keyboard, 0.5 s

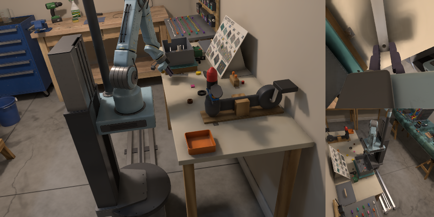R -22 677 1511, 51 85 -14, -25 -1 -97, 18. Base. Camera 1539, -6 52 85, 99 11 0

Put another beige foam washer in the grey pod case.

> f3 x18
